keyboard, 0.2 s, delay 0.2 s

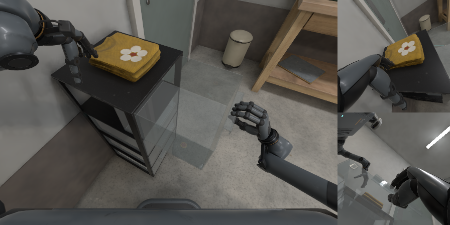R 224 434 294, -88 0 48, -1 -100 -3, 14, tips 17 32 123, 25 63 124, 6 63 124, -14 62 121. L -238 282 359, 1 100 -1, 0 -1 -100, 96, tips 17 13 122, 29 -106 123, 6 -107 125, -18 -107 121. Base. Head 0 55. Camera 1285, 0 82 57, 100 0 0

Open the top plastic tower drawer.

R> a1 s1 x14
